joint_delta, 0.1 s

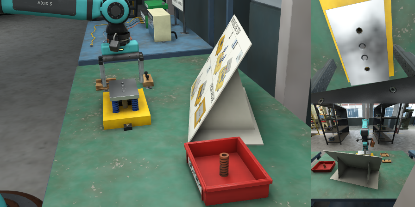R joints 26 -5 104 0 80 -95, 553 -238 104, 0 0 -100, -93 36 0, 106. Camera 99 -1221 465, 46 80 -38, 85 -52 -6

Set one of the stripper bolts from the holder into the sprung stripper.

R453519463500519447460
